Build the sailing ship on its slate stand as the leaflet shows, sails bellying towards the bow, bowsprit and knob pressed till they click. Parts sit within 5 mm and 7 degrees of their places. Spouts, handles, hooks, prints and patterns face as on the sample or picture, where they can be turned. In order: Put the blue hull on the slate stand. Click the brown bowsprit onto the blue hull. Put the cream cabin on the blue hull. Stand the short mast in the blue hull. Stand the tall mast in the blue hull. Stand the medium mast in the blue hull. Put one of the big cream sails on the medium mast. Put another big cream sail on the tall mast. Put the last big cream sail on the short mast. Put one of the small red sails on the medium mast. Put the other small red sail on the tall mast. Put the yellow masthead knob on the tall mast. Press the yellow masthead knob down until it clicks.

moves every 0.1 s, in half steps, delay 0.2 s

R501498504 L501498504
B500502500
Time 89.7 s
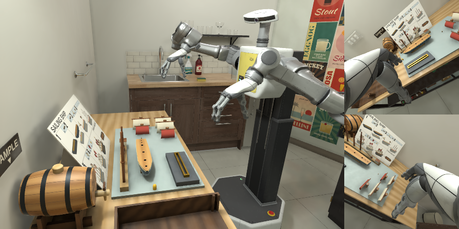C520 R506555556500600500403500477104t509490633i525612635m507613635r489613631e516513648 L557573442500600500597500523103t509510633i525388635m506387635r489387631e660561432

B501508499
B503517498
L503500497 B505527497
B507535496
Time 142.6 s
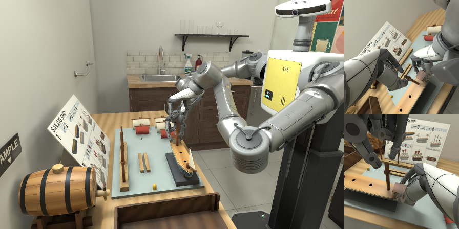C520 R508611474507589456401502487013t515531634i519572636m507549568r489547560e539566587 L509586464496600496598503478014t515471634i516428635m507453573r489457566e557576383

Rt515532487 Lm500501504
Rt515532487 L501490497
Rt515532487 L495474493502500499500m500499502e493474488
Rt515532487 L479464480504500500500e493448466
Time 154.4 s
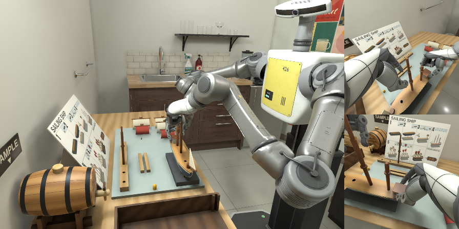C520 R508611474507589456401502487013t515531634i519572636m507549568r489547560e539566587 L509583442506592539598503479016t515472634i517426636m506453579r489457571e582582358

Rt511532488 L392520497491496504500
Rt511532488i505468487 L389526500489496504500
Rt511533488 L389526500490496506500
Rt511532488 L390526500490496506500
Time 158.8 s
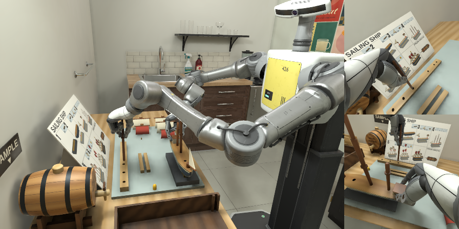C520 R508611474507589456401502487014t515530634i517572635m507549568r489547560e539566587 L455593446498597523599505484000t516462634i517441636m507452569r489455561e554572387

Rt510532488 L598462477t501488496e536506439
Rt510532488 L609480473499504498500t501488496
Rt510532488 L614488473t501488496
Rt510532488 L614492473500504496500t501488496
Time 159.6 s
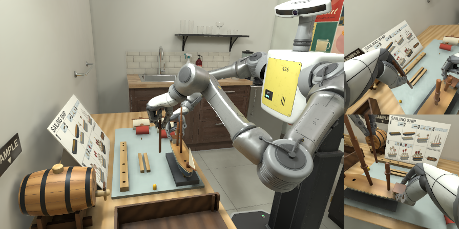C520 R508611474507589456401502487014t515530634i517572635m507549568r489547560e539565588 L495580437499597523598506481000t516462634i517442636m507451568r489453560e571575364

Rt510532488 L585514480499504496500t500488496
Rt510532488 L554528490t500488496
Rt510532488 L526528496t500487496
Rt510532488 L511516500t500487496
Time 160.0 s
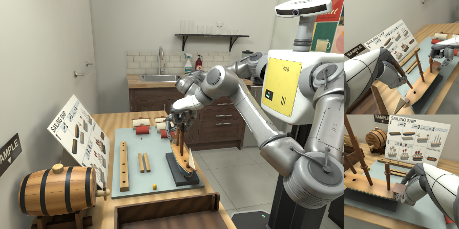C520 R508611474507589456401502487014t515530634i517572635m507549568r489547560e539565588 L514581432500597523598505479000t516463634i518442636m507451568r489453560e584578354

Rt510532488 Lt500488496
Rt510532488 Lt500488496
Rt510532488 Lt500488496
Rt510532488 Lt500487496
Rt510532488 Lt500487496
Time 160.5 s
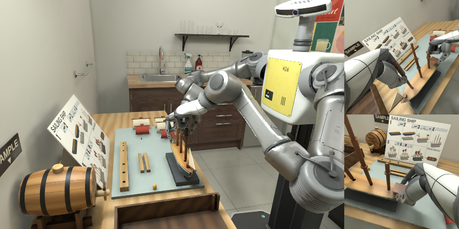C520 R508611474507589456401502487014t515530634i517572635m507549568r489547560e539565587 L516585432501597523598504479000t516463634i518442636m507451568r489453560e587580353

Rt510532488 Lt500488496
Rt510532488 Lt500488496
Rt510532488 Lt500488496
Rt510532488 Lt500487496
Rt510532488 L501498502t500487496
Rt510532488 Lt500488496
Rt510532488 Lt500488497i502512495
Rt510532488 Lt500488497
Rt510532488 Lt500488497
Rt510532488 L503500501t500487496i502511496
Rt510532488 L501504502t500487496
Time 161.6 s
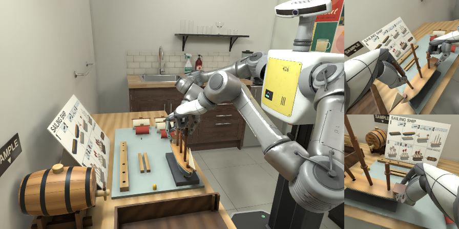C520 R508611474507589456401502487014t515530634i517572635m507549568r489547560e539565587 L516585432501597523598504479000t516463634i518442635m507451568r489453560e587580353

Rt510532488 L501508502502502499500t500487496
Rt510532488 L501508502t500487496
Rt510532488 L503508501t500487496
Rt510532488 L503510501t500487496
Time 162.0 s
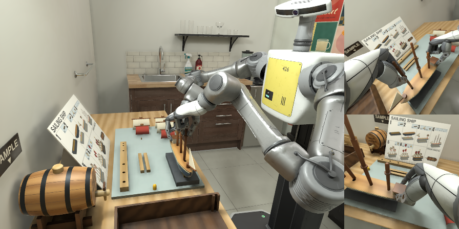C520 R508611474507589456401502487014t515530634i517572635m507549568r489547560e539565587 L516586432501597523597504478000t516463634i518442636m507451568r489453560e588581353

Rt510532488 L501516502t500488496
Rt510532488 L500522500t500488496
Rt510532488 L500528500t500488497
Rt509532488 L500534500t501488497
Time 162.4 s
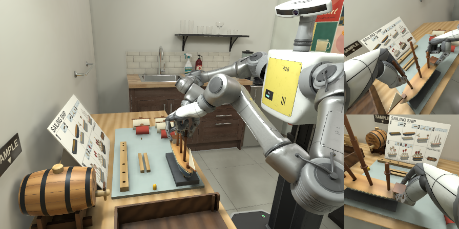C520 R508611474507589456401502487014t515530634i517572635m507549568r489547560e539565587 L515587432501597524597505478000t516462634i518441636m507451568r489453560e588581353

Rt509532488 L502540499
Rt509532488 L502546499t501492498i501507497m500500501r500501501
Rt509531488 L502552499t501492498m500501503r500501502
Rt509531488i505467486
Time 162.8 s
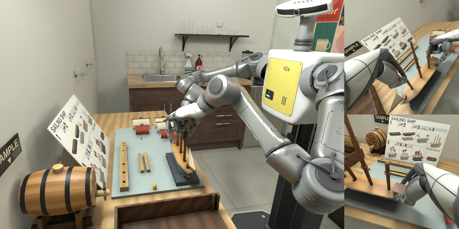C520 R508611474507589456401501487013t515531634i517572635m507549568r489547560e539566587 L515587432500597524597506478000t516462634i518441636m507451568r489453560e589582353

Rt509531488 Lt500493499m500501503r500501503
Rt509531488 L501528502
Rt509531488 L504492500t500490497i501510497r500500501
Rt509531488 L505488502t501489497m500499499r500500499
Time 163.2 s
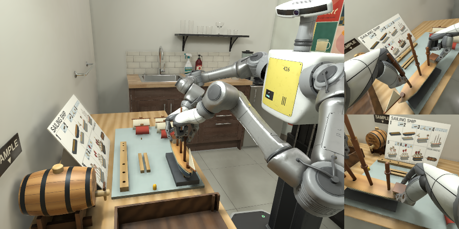C520 R508611474507589455401502487013t515531634i517572635m507549568r489547560e539566587 L515593432502597524597504478000t516462634i518441635m507453571r489454563e591585354

Rt509532488 Lt500491497i501509497m500499498r500499498
Rt509531488 Lt500494498i501506498
Rt509531488 Lt500494498m500500501r499500500
Rt509531488 Lt500494498r500501501
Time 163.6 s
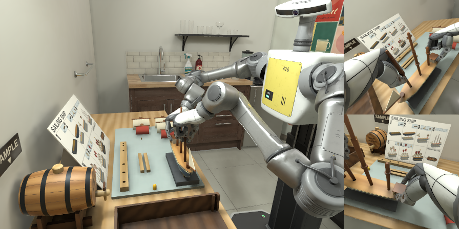C520 R508611474507589456401502487013t515531634i517572635m507549568r489547560e539565587 L515592432501597523597504478000t516462634i517441636m507452571r489454563e591585354

Rt509531488 Lt500493498r500501502
Rt509531488
Rt509531488 L503500501
Rt509531488 L503504501
Rt509531488 L503506501
Rt509531488 L503506501
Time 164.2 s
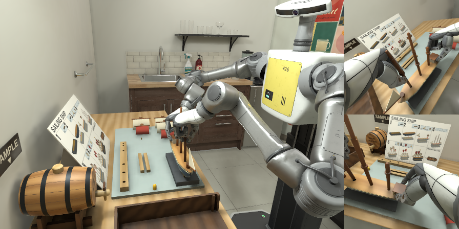C520 R508611474507589456401502487013t515531634i517572635m507549568r489547560e539565587 L515593432501597523597504478000t516463634i517441636m507452571r489455564e591584353

Rt508531488 L503508501
Rt508531488 L503510501
Rt508531488
Rt508531488 Lt500493498m500501501
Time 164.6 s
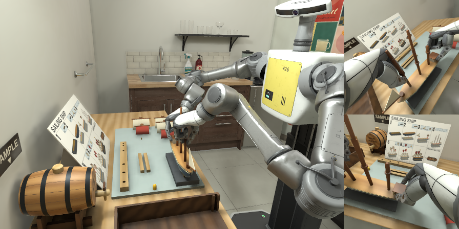C520 R508611474507589456401502487013t515531634i517572635m507549568r489547560e539565587 L515594432501597523597504478000t516463634i517441636m507452571r489455564e592585354

Rt508531488 Lt500492498i501507498m500501500r500500499
Rt508531488 Lt500490497i501508497m500500499
Rt508531488 Lt500489497i501510497m500499497r500499498
Rt508531488 Lt500489497i502511497r500499498
Rt508531488 Lt500488496i502512496m500499498r500499498
Rt508531488 Lt500488496m500500498
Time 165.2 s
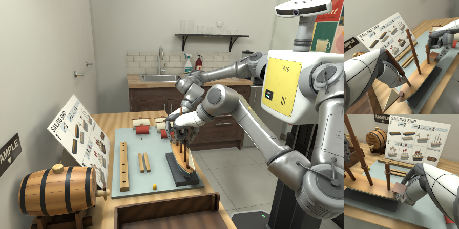C520 R508611474507589456401502487013t515531634i517572635m507549568r489547560e539565587 L515595432501597523597504478000t517462634i517441636m507452571r489455563e592586354

Rt508531488 Lt500486495i502514494m500500499
Rt508531488 L504504500506500504500t501481494i503518493
Rt508531488 L506506498512500508500t501481493i503519492r500500499
Rt508531488 L507510497509500507500t501481493
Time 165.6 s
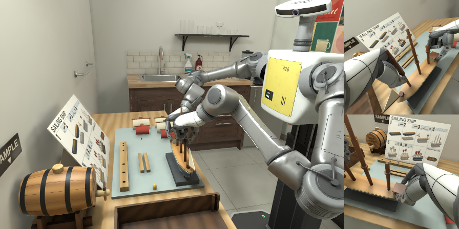C520 R508611474507589456401502487013t515531634i517572635m507549568r489547560e539565587 L515595432501597524597504478000t517462634i517441636m507451568r489454561e592586354

Rt508531488 L504514499t501482494
Rt508531488 L503516501t501482494
Rt508531488 L501518502t501482494
Rt508531488 L503518501t501482494
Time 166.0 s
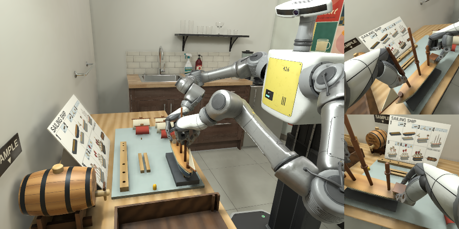C520 R508611474507589456401501487013t515531634i517572635m507549568r489547560e539565587 L516596432497596529597510478000t517461634i517441636m507451568r489454560e597589353

Rt508531488 L503516501t501482494
Lt500482494
L501508502t500482493
Lt500482493
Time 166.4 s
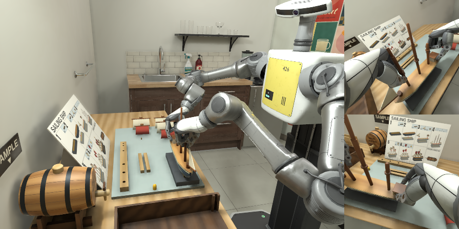C520 R508611474507589456401502487013t515531634i517572635m507549568r489547560e539566587 L516598432497596529597509478000t517461634i517441636m507451568r489454560e598590353

Lt500482493
Lt500482494
Lt500482494
Lt500482494
Lt500482494
Lt500482494
L503512501t500482494
L503518501t500482494
L501520502t500482494
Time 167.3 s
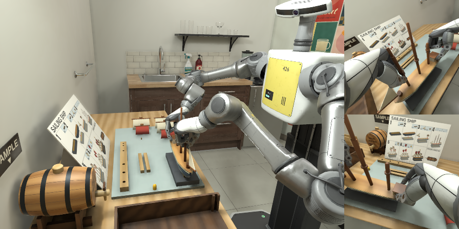C520 R508611474507589456401502487013t515531634i517572635m507549568r489547560e539565587 L516598432497596529597510478000t517461634i518441636m507451568r489454560e598590353

L501520502t500482494
Lt500482494
Lt500482494
L503504501t500482494
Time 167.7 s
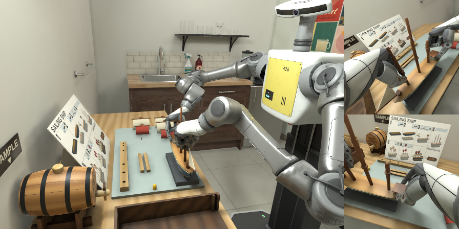C520 R508611474507589456401502487013t515531634i517572635m507549568r489547560e539565587 L516600432497596529597510478000t517461634i518441636m507451568r489454560e599591354

L503498501t500482494
Lt499482493
Lt500481493
Lt499481493
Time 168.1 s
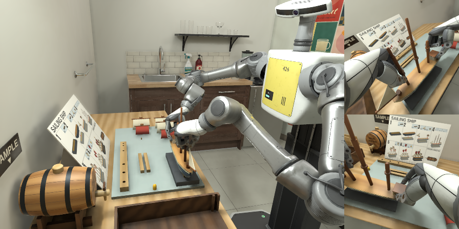C520 R508611474507589456401502487013t515531634i517572635m507549568r489547560e539566587 L516600432497596529597509478000t517461634i518441636m507451568r489454560e599591354

Lt499482493
Lt499482494
Lt499482494
R503498501500500500500 Lt499482494
Lt499481493
Lt499481493
Lt499481493
Rt505527491i504471489 Lt499484494i503517493
R501500502t502512497i501487497 Lt500493498i501507498
R501502502500502500500t500499500i501500500 Lt500501500i500499500
Ri501501500
Ri501501500 Lt500501500
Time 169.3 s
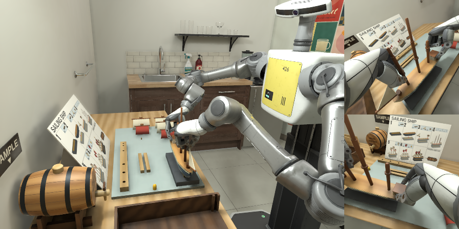C520 R508611474508589456401502486014t515530634i516572635m507549568r489547560e539565588 L516600432497596529597509478000t517461634i518441636m507451568r489454560e599591354

Rt500500499i500501500 L501500502t500501500i500499500
Rt500499500i500502500 Lt500502500i500498500
Rt499494500i500506500m500499502r500499502 Lt499506499i499493499m500500502r500501502
Rt498489500i500509500m500499506r500498506 Lt499509499i499489499m500502504r500501506
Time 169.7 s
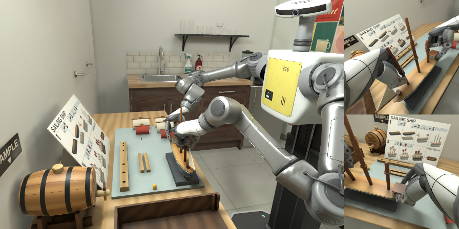C520 R508612474507589456401502487017t515528634i517575635m507549568r489547560e539566587 L516600432497596529597509478002t516463634i518439636m507451568r489454560e599591354

Ri500508500m500499506r500497507 Lt499510500i499488500m500503506r500503507
Rt499495500m500500507r500498507 Lt499506500m500500505r500502507
Ri500501500m500500506r500499505 Lt500502500m500500504r500501505
Rm500500505 Lm500500503r500500504
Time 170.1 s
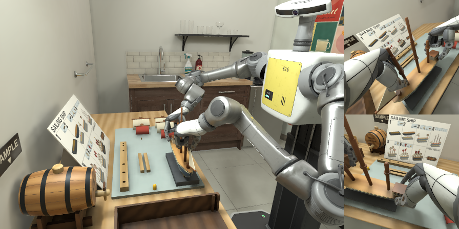C520 R508612474507589456401502487030t513519634i517583635m507547573r489545566e539566587 L516600432497596529597509478014t515472634i517429635m507453572r489455565e599591354

R503498501m500500503r500500502 L503496501t500499501m500500502
R503494501m500500502 L503494501m500500502
R502488506 L500486496m500500502
R499480509 L499474492m500500502
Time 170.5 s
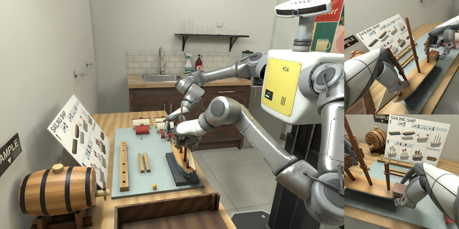C520 R508612474507589456401502487032t513518634i517584635m507547579r489544571e539566587 L516600432497596529597509478018t515474634i517425636m507454576r489457571e599591354

R499472513 L499462487m500500502
R499468515 L499456486m500499502
R501476513 L500468489
L500484496
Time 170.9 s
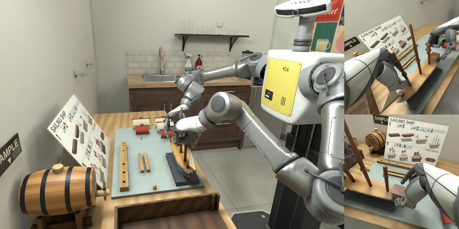C520 R508608476507589456401502487032t513518634i517584635m507547580r489544571e539563589 L515596430497596529597509478017t515473635i517425636m507454579r489457571e597588352

R501496502
hold
hold
R499498509500504500500t501504500i500496500 L500492494
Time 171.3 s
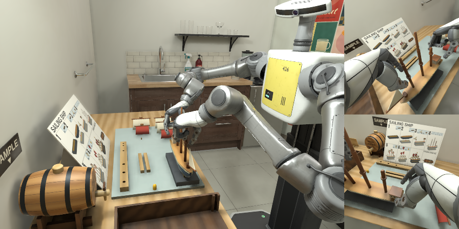C520 R507605477507589456401502487032t513518634i517584635m507547580r489544571e539561590 L515592429497596529597509478018t515473635i517425636m507453580r489457571e596586351

R492498518500512500500 L497480482
R481496535502520499500t501504500i500495500 L498468462501500502500
R474496549502528499500t500505499i500495499 L504460443503500503500
R469494557502532499500t500499500i499500500 L518468424505500509500
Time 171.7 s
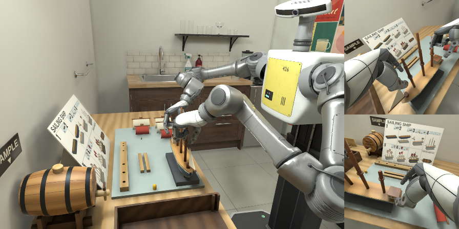C520 R506605479506589455400502491028t514520634i517581635m507547580r489544571e540561591 L514590427497596529597509478018t515473635i517425636m507453580r489457571e597584350

R466494561502536499500t500501500i500499500 L532480412510502513500
R464494561504538499500t500511498i501489498m500500498r500500498 L542492409510502515500
R464494561504538500500t500501500i500499500m499500500r500500501 L544494408511502517500
R462494562504536500500m500500501r500500501 L541496413510502515500e614494477
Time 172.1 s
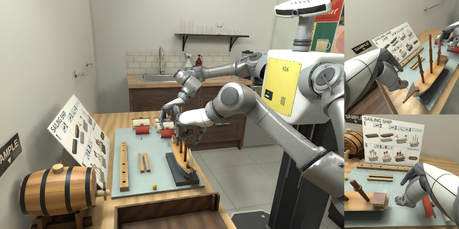C520 R499604490497590456401503513024t514522634i516579635m507547580r489544571e542559595 L517584412492594532596516478018t515473635i517425636m507453580r489457571e610579341

R462494562502536499500t499494501i499507501m500500501r500500501 L538498421510502513500
R461494565502538499500 L530498439506502510500
R463494564503538501500 L522498457505502509500
R462494562504538500500 L512498476
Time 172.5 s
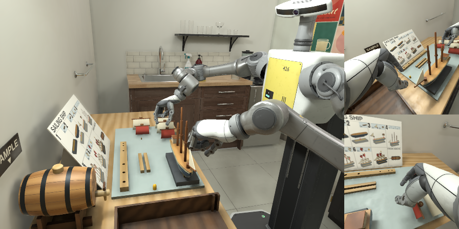C520 R491603503486591460408503539022t514524634i517578635m507547580r489544572e544557598 L525583395482590540593528478018t515473635i517425636m507453580r489457571e634577336

R462496562504538499500
R462494562504538499500
R462494562502536499500
R464494561503536501500
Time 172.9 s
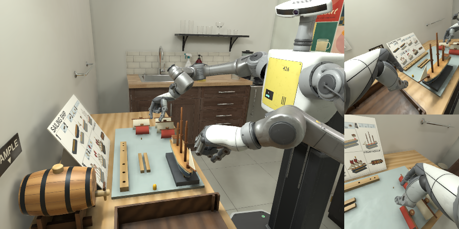C520 R482602516477591467422503562024t514523634i516579635m507547580r489544571e544556599 L528583388479588542592533478018t515473635i517425636m507453580r489457571e641576335

R464494561504538500500
R462494562504538499500e491504488
R461494560502536499500e489496487
R461496560502536499500e485478489
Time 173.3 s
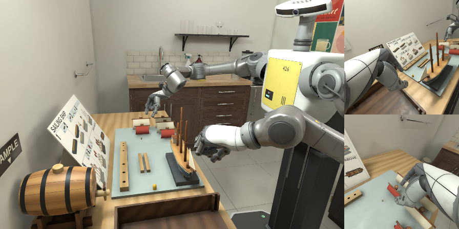C520 R473602529469592475441502581024t514523634i516579635m507547580r489544571e543554599 L528583388479588542592532478018t515473635i517425636m507453580r489457571e641575335

R462496562504536500500e482468488
R466510556504534500500e480472482
R471530548502530499500
R481542533500520500500
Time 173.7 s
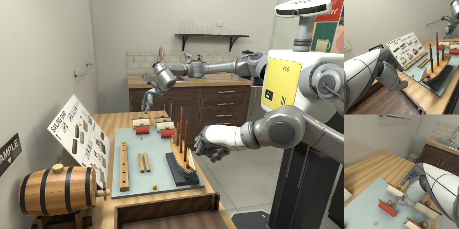C520 R464601542465593485464501593024t514523634i516579635m507547580r489544571e541551597 L528583388479588542592532478018t515473635i517425636m507453580r489457571e641576335

R492544518
R500528506503502501500
hold
hold
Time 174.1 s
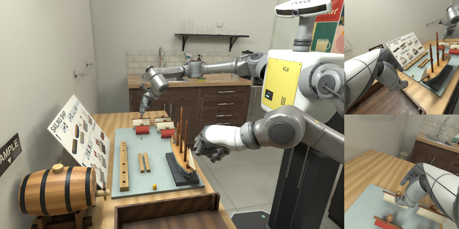C520 R459609550464593491478501598024t514523634i516579635m507547580r489544571e539552594 L528583388479588542592532478018t515473635i517425636m507453580r489457571e641576335

R502498499
hold
hold
hold
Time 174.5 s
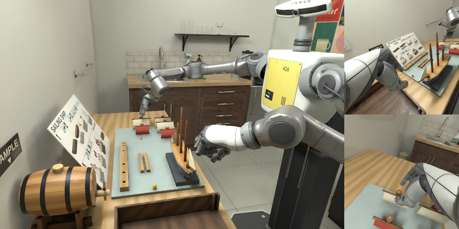C520 R459610549463593492478499598024t514523634i516579635m507547580r489544571e539553594 L528583388479588542592532478018t515473635i517425636m507453580r489457571e641576335

R503508501t500503500i500498500
R502518499498500501500t501505500i500496500
R500524500
R501522502t501504500i500496500
Ri500496500
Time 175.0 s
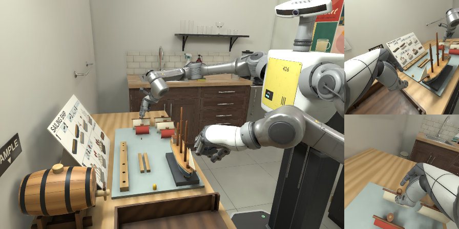C520 R459613549463593492478500598019t515526634i516577635m507547580r489544571e539554593 L528583388479588542592532478018t515473635i517425636m507453580r489457571e641576335

R503504501t501503500i500496500
Ri500496500
Rt501503500i500496500
R503498501t501503500i500496500
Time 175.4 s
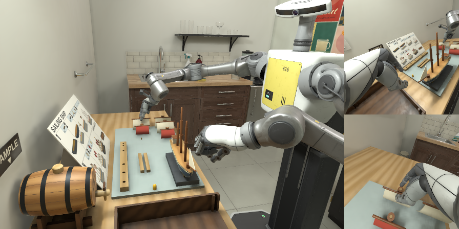C520 R459615549463593492478500598014t515530634i517572635m507547580r489544571e539555593 L528583388479588542592532478018t515473635i517425636m507453580r489457571e641576335

Ri500496500
Rt500498500i500496500
Rt500502499i500497499
Rt501507498i501494498m500500497r500500497
Rt500504500i500497499
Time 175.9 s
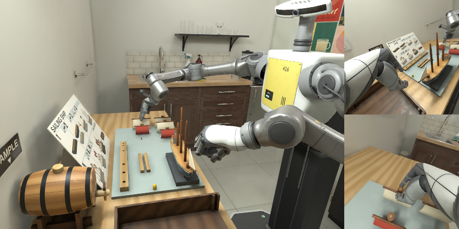C520 R459615549463593492478500598010t515531634i517569636m507547580r489544571e539555593 L528583388479588542592532478018t515473635i517425636m507453580r489457571e641576335

Rt500504500i500496499m500500496r500500497
Rm500500497r500500497
Rt500505499m500500497r500500497
Rt500505499i501495499m500500497r500501497
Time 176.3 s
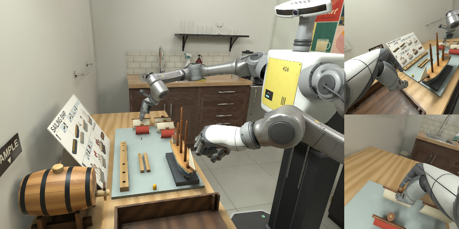C520 R459615549463593492478500598009t515532634i517568635m507547577r489544568e539555593 L528583388479588542592532478018t515473635i517425636m507453580r489457571e641576335

Rt500505499m500500497
Rt500505499r500501498
Rt500505499
R503496501i500494498m500500499
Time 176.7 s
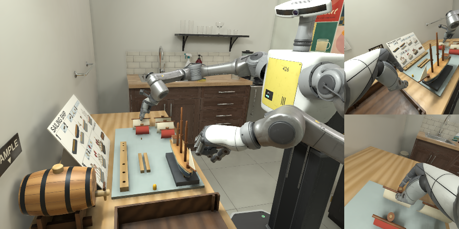C520 R459615549463593492478500598009t516532634i517568635m507548573r489545565e539555593 L528583388479588542592532478018t515473635i517425636m507453580r489457571e641576335

R503486501t500506498
R503474501t500507498i501493498m500500499r500501499
R503462501t500507498m500500499
R502452499t500507499
R505434490t500507498m500500499e488454496
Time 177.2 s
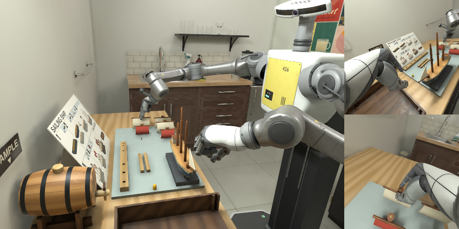C520 R459613549463593492478500598009t516532634i517567635m507548572r489545563e539554593 L528583388479588542592532478018t515473635i517425636m507453580r489457571e641576335

R508420476t500507498r500500499e484442491
R515424451497500499500t500508498i501492498m500500499e476440477
R522440425t500508498m500501498r500500499e466442457
R528456406497500499500t500508498r500501499e461448444
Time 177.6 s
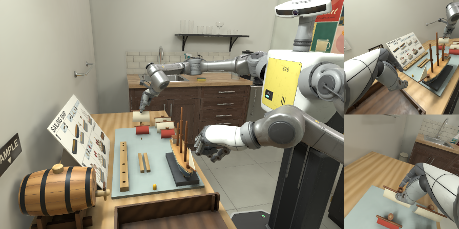C520 R460600547463592492478500598009t516533634i517567635m507548571r489546563e537545593 L528583389479588542592532478018t515473635i517425636m507453580r489457571e641576335

R530466396497500499500t500509498r500501499e459454432
R532472393497500497500t500509498m500500499e461448423 Le496500501
R532476395497500497500t500508498r500500499e463442416
R532474395496500500500t500508498e468436412
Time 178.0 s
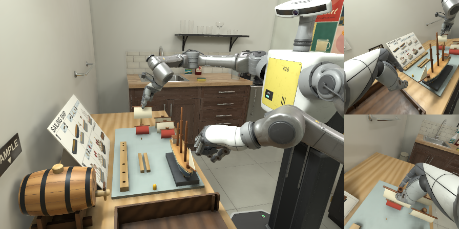C520 R465590529463592490478502598009t516533634i517567635m507549569r489547561e531534583 L528583388479588542592532478018t515473635i517425636m507453580r489457571e641575335

R532474395496498500500t500508498e475434407
R532472395495498498500t500508498e480442405
R532472395t500508498e485458405
R532472395495500498500t500508498e490456403
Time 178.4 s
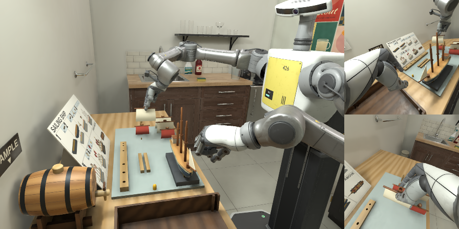C520 R472586506464592487478505597009t516533634i517567635m507548568r489547560e524521565 L528583388479588542592532478018t515473635i517425636m507453580r489457571e641575335

R531476398t500508498e495464403
R531472398496500500500t500508498e501464403
R533474397496500500500t500508498e505474402
R533474397496498500500t500508498e508482405
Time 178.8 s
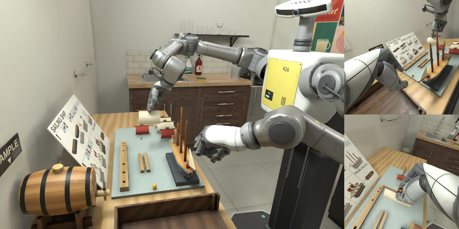C520 R478580484465592485478507597009t516533634i517567635m507548568r489547560e522511545 L528583388479588542592532478018t515473635i517425636m507453580r489457571e641576335

R533474397495498498500t500508498e514478404
R531472398t500508498e519480400
R530472396496500500500t500508498
R533474397496500500500t500508498
